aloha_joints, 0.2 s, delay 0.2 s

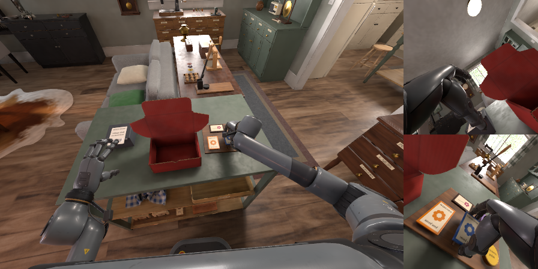R joints 22 46 -44 106 19 -62 54, 588 -182 62, 1 2 -100, 100 4 1, 79, tips 16 2 124, 28 97 125, 6 98 124, -17 93 121. L joints -46 17 -2 130 -29 12 45, 424 289 192, 82 -12 -56, -56 8 -83, 96, tips 17 13 122, 29 -106 123, 6 -107 125, -18 -107 121. Torso joints 699. Base. Head -4 50. Camera 127 -5 650, 64 -4 -77, -7 -100 0
[-0.796, 0.298, -0.040, 2.273, -0.514, 0.202, 0.787, 1.00, 0.017, 0.013, 0.122, 0.029, -0.106, 0.123, 0.006, -0.107, 0.125, -0.018, -0.107, 0.121, 0.389, 0.809, -0.770, 1.855, 0.337, -1.086, 0.941, 0.82, 0.016, 0.002, 0.124, 0.028, 0.097, 0.125, 0.006, 0.098, 0.124, -0.017, 0.093, 0.121, 0.699, 0.000, 0.000, 0.000, -0.070, 0.873]

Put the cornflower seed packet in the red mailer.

[-0.796, 0.298, -0.039, 2.273, -0.514, 0.202, 0.787, 1.00, 0.017, 0.013, 0.122, 0.029, -0.106, 0.124, 0.006, -0.107, 0.125, -0.018, -0.107, 0.121, 0.397, 0.907, -0.766, 1.973, 0.503, -1.022, 0.735, 0.67, 0.018, 0.020, 0.124, 0.027, 0.088, 0.126, 0.006, 0.093, 0.125, -0.017, 0.092, 0.121, 0.699, 0.000, 0.000, 0.000, -0.070, 0.873]
